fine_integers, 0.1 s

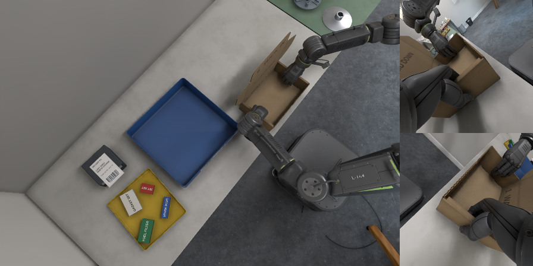R 484 11 865, 1 -31 -95, 5 95 -31, 5, tips 13 33 102, 18 50 104, 3 52 104, -11 52 101, -23 52 91. L 485 262 869, 4 -4 -100, -3 100 -4, 4, tips 12 -31 104, 16 -47 105, 3 -48 105, -10 -49 102, -24 -49 92. Base. Camera 438 705 1986, 17 -20 -96, -76 -65 1
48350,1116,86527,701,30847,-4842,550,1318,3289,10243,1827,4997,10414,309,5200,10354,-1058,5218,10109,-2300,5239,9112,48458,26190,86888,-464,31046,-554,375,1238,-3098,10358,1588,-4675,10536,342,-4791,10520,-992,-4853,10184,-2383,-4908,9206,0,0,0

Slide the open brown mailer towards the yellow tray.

48714,1816,86363,634,30737,-4851,0,1653,5804,8901,1727,3603,9816,333,4833,10208,-1058,4919,10110,-2239,5264,9189,48840,26808,86793,-529,31018,-495,0,1694,-5923,8857,1630,-2735,9633,383,-4082,10199,-952,-4433,10018,-2283,-4606,9105,0,-6,-1
